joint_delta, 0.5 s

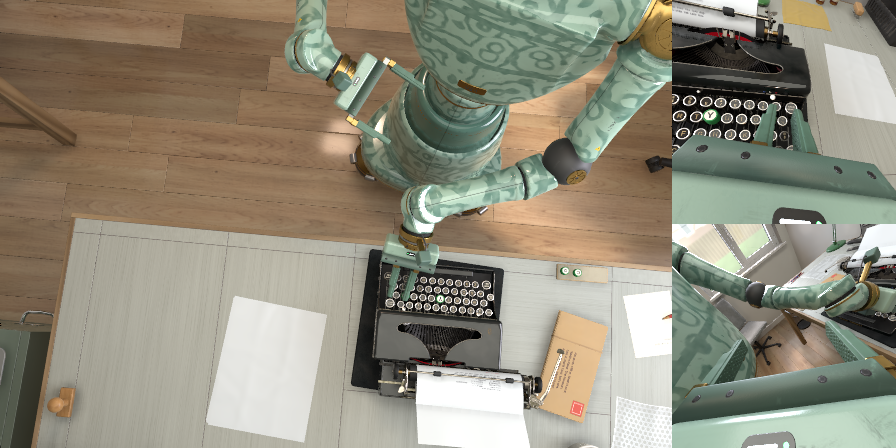R joints -14 30 3 138 -109 84 -66, 276 -113 282, 12 96 -26, 95 -19 -27, 110. L joints 37 1 -60 71 133 79 53, 580 23 96, 81 12 -57, 15 -99 0, 22. Torso joints 376. Base. Camera 709 -72 1384, -16 -7 -98, -38 92 0

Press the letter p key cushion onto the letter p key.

R502500499499500500501500 L495494502474497475520500
